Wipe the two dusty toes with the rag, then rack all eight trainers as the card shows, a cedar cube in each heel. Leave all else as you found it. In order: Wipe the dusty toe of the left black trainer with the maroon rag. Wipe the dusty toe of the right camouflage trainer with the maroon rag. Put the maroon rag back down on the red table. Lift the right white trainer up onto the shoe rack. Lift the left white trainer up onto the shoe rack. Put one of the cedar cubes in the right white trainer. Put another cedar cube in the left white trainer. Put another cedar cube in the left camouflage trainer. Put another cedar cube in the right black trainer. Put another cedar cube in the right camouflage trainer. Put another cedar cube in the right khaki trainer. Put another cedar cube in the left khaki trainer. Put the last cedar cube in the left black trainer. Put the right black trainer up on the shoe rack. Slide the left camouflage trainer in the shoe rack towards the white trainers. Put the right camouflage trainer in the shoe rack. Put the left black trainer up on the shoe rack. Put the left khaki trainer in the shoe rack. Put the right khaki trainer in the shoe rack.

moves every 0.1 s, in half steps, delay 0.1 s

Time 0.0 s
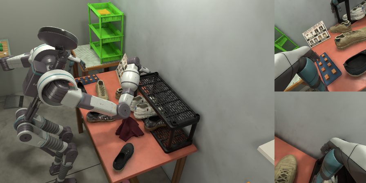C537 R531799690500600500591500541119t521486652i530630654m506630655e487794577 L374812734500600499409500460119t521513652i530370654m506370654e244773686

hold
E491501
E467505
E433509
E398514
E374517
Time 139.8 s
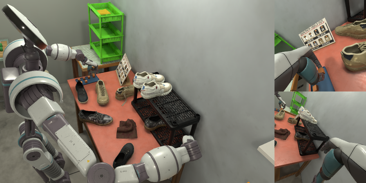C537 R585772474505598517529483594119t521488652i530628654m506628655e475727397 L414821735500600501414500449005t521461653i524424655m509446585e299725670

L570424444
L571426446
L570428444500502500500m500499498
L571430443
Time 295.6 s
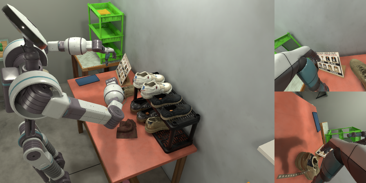C537 R478812673556572542440500580119t522488652i530626655m506628654e477753522 L456774720510599514449517416098t521501653i530383655m506383655e321725677

R514518518503492500500
R506508505
hold
hold
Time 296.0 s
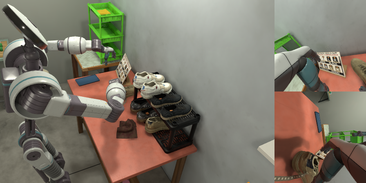C537 R480817681554570548433500575119t522488652i530626655m506628654e476749528 L455773722509598515447518417098t521501653i530383655m506383655e320724677

R510514510
R524532522
R535546533
R540550537
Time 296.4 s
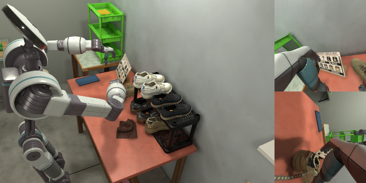C537 R483820683554570548433500575119t522488652i530626655m506628654e475747531 L455773721509598515448518417098t521501653i530383655m506383655e320724677

R538544533e467480560
R531534525t500506501i501500500m500498500e459500547
R522528518500500500500t500509501i500497500m500494500e458516531
R517518515i500497500
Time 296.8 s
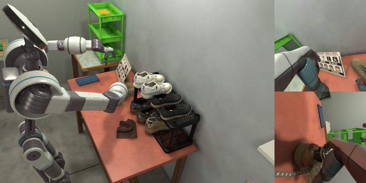C537 R490829689553570548433500574118t522489652i530626655m506628654e469744543 L455773722509598515448518417098t521501653i530383655m506383655e320724677

Rt499506500i500499499m500494500
R502506504t499505500i500503498m500494500
Rt500505500i500509497m500494500e494508498
Rt500506500m500494500
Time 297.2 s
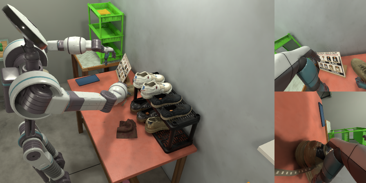C537 R492832691553570548433500574100t521499653i530618657m506620654e464746546 L455773722509598515448518417098t521501653i530383655m506383655e320724677

Rt500505500m500495500
Rt500505500m500495500
Rt500505500m500495500
Rt500505500m500495500
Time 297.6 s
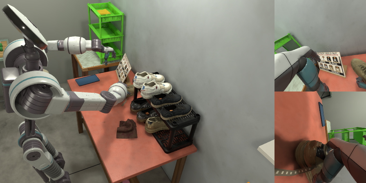C537 R492832691554570548433500575093t521505653i529622656m506613654e463747546 L455773722509598515448518417098t521501653i530383655m506383655e320724677

Rt500505500m500495500
Rt500504500m500495500
Rt500504500m500495500
Rt500504500m500500501
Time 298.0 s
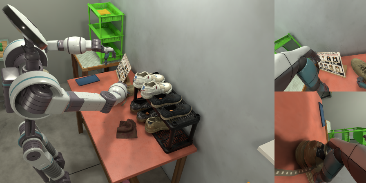C537 R492832691553570548433500575085t521510653i529622656m506608654e463747546 L455773722509598515448518417098t521501653i530383655m506383655e320724677

Rm500501500
Rt500506500i500501500m500497500
Rt501520499i500491502m500491499
Rt502533495i500481503m500486498
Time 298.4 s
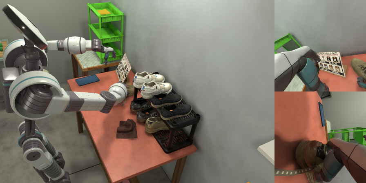C537 R492832691553570548433500575081t521513653i529622656m506608655e463747546 L455773722509598515448518417098t521501653i530383655m506383655e320724677

Rt502535494i500479503m500485498
Rt502534493i500484501m500481497
Rt502533492i500486500m501480496
R500498500t502534492i500487499m501479496
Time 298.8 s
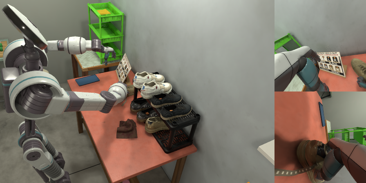C537 R492832691554570548433500575066t522521653i529609658m505606655e463747546 L455773722509598515448518417098t521501653i530383655m506383655e320724677

R500478500t502533492i500487499m501479496
R498456496t502532492i500487499m500478496e531482481
R489444487t501532492i500486499m500477496e540490462
R476448475e541504450
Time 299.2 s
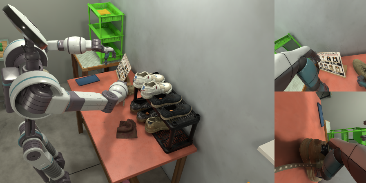C537 R492828691554570548433500575058t524526653i530606657m506602654e466745544 L455773722509598515448518417098t521501653i530383655m506383655e320724677

R468456469502502501500t499531491i500487498m501478495e539510447
R463452463e536518440
R453442446500502500500t498532491i500486498m501478495
R445438426500504500500
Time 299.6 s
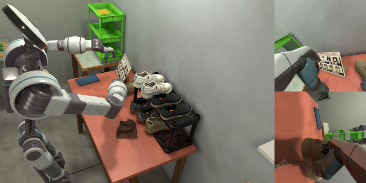C537 R485817684554570547434500575051t524529652i530602656m506598655e474746534 L455773722510598515448518417098t521501653i530383655m506383655e320724677

R446434414t498533490i500486498m500477494
R451436408503506500500
R455440406500506500500
R459446403500506500500
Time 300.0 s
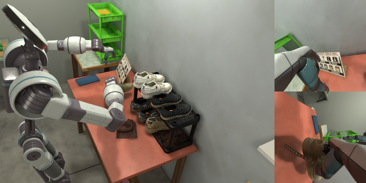C537 R475804666556569546437499578046t524531652i529600655m505596655e479755514 L455773722510598515448518417098t521501653i530383655m506383655e320724677

R465446401500504500500e511526414
R471450397500504500500e506528410
R477452392500506500500
R483454391500506500500
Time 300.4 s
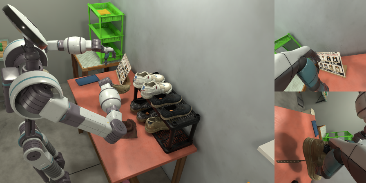C537 R468793646557569544440499580045t524532652i529599655m505595655e482761496 L455773722509598515448518417098t521501653i530383655m506383655e320724677

R489460389498506499500t497530490m501480494
R495464388497506500500
R503468386497506500500
R512470385500506500500
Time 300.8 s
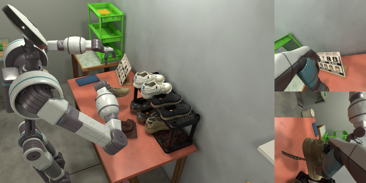C537 R466785623559570541443499582044t523532652i529599655m506595655e484762477 L455773722510598515448518417098t521501653i530383655m506383655e320724677

R519476385500506500500
R526482386498506499500
R535486387498504499500
R543492390498504499500
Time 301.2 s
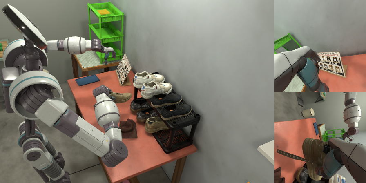C537 R470780600561569539447499585044t522532652i529599655m506595655e485758454 L455773722510598515448518417098t521501653i530383655m506383655e320724677

R551496391500506500500e497446377
R558502396499506502500
R565508399499506502500
R572512407498506499500
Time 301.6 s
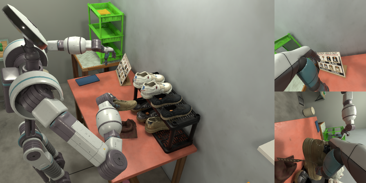C537 R479779580562570537450499586044t522532652i529599655m506595655e484748429 L455773722510598515448518417098t521501653i530383655m506383655e320724677

R581520413498506499500
R585524421500506500500
R590530427
R592534434501504498500t497529490m501479493
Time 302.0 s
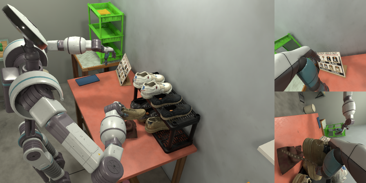C537 R497783560563570534453499588044t522532652i529599655m506595655e480736409 L455773722510598515448518417098t521501653i530383655m506383655e320724677

R595538443500506497500
R598542453
R601546462500504500500
R603550471
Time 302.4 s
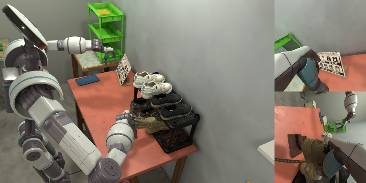C537 R514791550564569532455500589044t522532652i529599655m506595655e479727401 L455773722509598515448518417098t521501653i530383655m506383655e320724677

R601554479
R600554488
R594554499
R581550507
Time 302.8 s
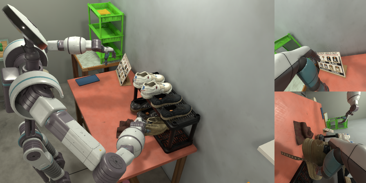C537 R538803545564570532456499590044t521532652i530598655m506595654e483723405 L455773722509598515448518417098t521501653i530383655m506383655e320724677

R562538510
R537524510
R516510505
hold
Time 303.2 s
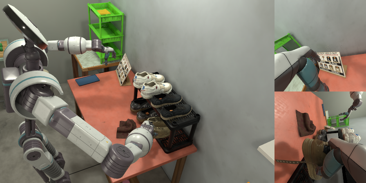C537 R549811548564570532456499590044t521532652i530598655m506595654e491719414 L455773722509598515448518417098t521501653i530383655m506383655e320724677

hold
hold
hold
hold
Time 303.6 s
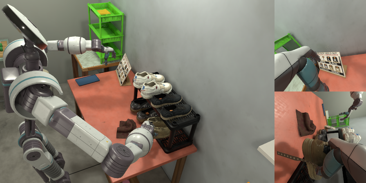C537 R550811547564570532456499590044t521532652i530598655m506595654e491719415 L455773722509598515448518417098t521501653i530383655m506383655e320724677

hold
hold
hold
hold
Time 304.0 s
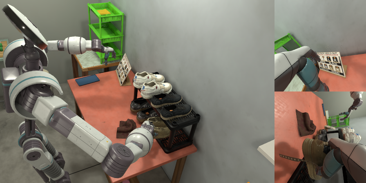C537 R550811547564570532456499590044t521532652i530598655m506595654e491719415 L455773722509598515448518417098t521501653i530383655m506383655e320724677

hold
hold
hold
hold
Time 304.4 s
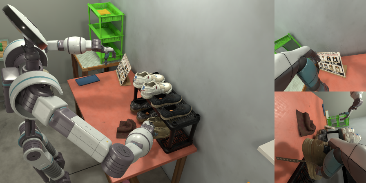C537 R550811547564570532456499590044t521532652i530598655m506595654e491719415 L455773722509598515448518417098t521501653i530383655m506383655e320724677

hold
hold
hold
hold
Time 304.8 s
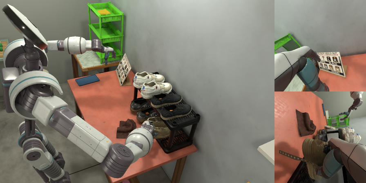C537 R550811547564570532456499590044t521532652i530598655m506595654e491719415 L455773722509598515448518417098t521501653i530383655m506383655e320724677

hold
hold
hold
hold
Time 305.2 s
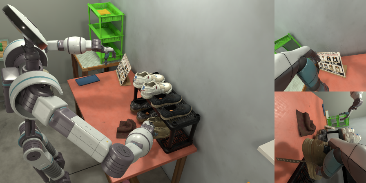C537 R550811547564570532456500590044t521532652i530598655m506595654e491719415 L455773722509598515448518417098t521501653i530383655m506383655e320724677

hold
hold
hold
Ri500490499m501478492
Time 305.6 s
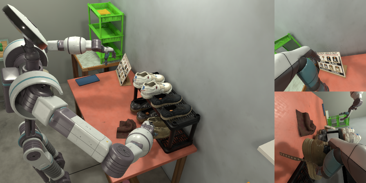C537 R550811547564570532456500590044t521532652i530598655m506595654e491719415 L455773722509598515448518417098t521501653i530383655m506383655e320724677

hold
hold
hold
hold
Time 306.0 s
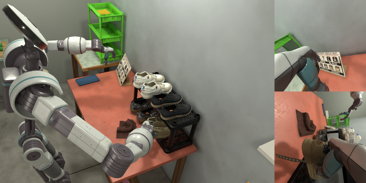C537 R550811547564570532456499590044t521532652i530598655m507595654e491719415 L455773722509598515448518417098t521501653i530383655m506383655e320724677

hold
hold
hold
hold
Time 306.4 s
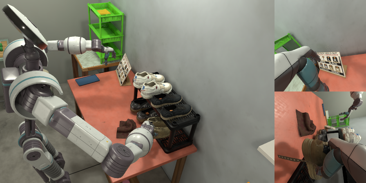C537 R550811547564570532456499590044t521532652i530598655m507595654e491719415 L455773722509598515448518417098t521501653i530383655m506383655e320724677

hold
hold
hold
Rt499530490
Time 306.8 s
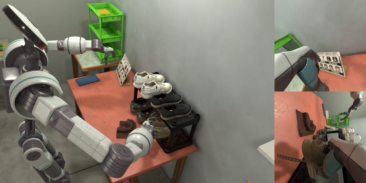C537 R550811547564570532456499590044t521532652i530598655m507595654e491719415 L455773722509598515448518417098t521501653i530383655m506383655e320724677

hold
R506502502501500498500e507494507
R515506506501500496500e514488518
R521510508e518484526
R521510512502498497500e527468537
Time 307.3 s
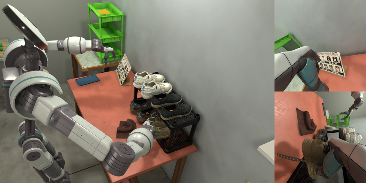C537 R551812548565569532456500590044t521532652i530598655m507595654e493718416 L455773722509598515448518417098t521501653i530383655m506383655e320724677

R523512512502498497500e538446550
R539518511504498491500e541450562
R548526515506496485500
R552532520507494483500
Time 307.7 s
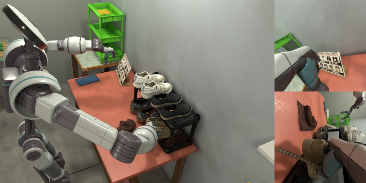C537 R557815550567566534455499589044t521532652i530598655m507595654e500709426 L455773722509598515448518417098t521501653i530383655m506383655e320724677

R552532523505494486500
R552530523503496490500
R540528519502500494500
R528526513t499523494i500493500m500483495
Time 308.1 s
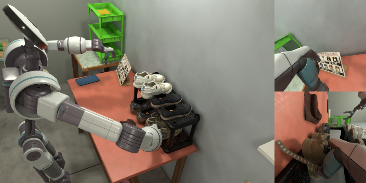C537 R569822555572558539452501588044t521532652i530598655m507595654e505709440 L455773722509598515448518417098t521501653i530383655m506383655e320724677

R515520506t500508498i500498500m500494499
R508516503t500499500i500501500m500501500e502506521
R500510500e502502511
R499504502t499500500i500501500e502500504
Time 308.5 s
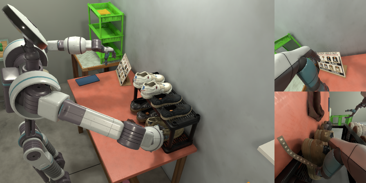C537 R572827557572557539452500588048t522529653i530600655m507596654e506712446 L455773722509598515448518417098t521501653i530383655m506383655e320724677

R498504499m500500499e501504498
Rt499499500i500502500m500502500e500502497
Rt500493500i500506500m500506500
Rt500484500i500510499m500510500
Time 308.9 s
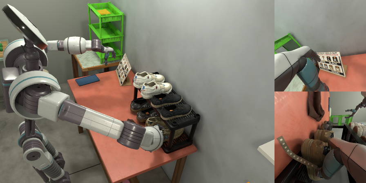C537 R572827557572557539452500588053t521527653i530602655m506599654e506712447 L454773722509598515448518417098t521501653i530383655m506383655e320724677

Rt501479500i500512499m500514500
Ri500511499m500512500
Rt500488500i500509500m500510500
Rm499505500
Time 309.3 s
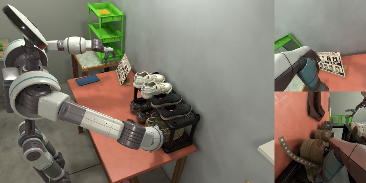C537 R572827557572557539452501588085t521508653i530614654m506613654e506712447 L455773722509598515448518417098t521501653i530383655m506383655e320724677

R500500500t500496500i500502500m499501500
R498498499i500499500
R483486490i500497500m500497500
R465472480i500497500
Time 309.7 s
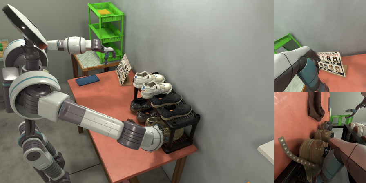C537 R572827557572557539452501588096t521502653i530619654m505617654e506712446 L455773722509598515448518417098t521501653i530383655m506383655e320724677

R442456468i500497500
R431446462i500497500
R445456467500502503500
R465474477498502506500
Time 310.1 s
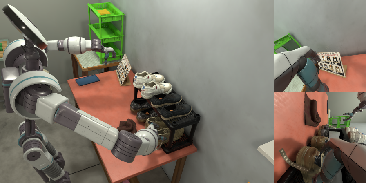C537 R560818550572557538453501588093t521501653i530615654m506614654e500712430 L455773722510598515448518417098t521501653i530383655m506383655e320724677

R481488486498504506500e483506465
R483488490500504507500e482510467
R475488490500504507500e496482485
R479482485498504506500e516440505
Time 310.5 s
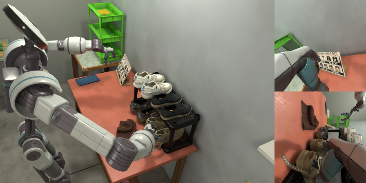C537 R555815547570561536455499589092t521501653i530614654m506614654e496715420 L455773722509598515448517417098t521501653i530383655m506383655e320724677

R484482481498506506500e520430510
R483492475497506508500e512448501
R486488448495512516500e498450476
R498478414495518524500
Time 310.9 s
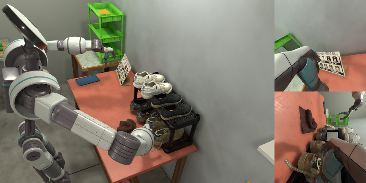C537 R551812542569565532459499591092t521501653i530614654m506614654e498704420 L454773722509598515448518417098t521501653i530383655m506383655e320724677

R516476396493522530500
R533476396494524533500
R552470407497526535500
R561472416499526536500
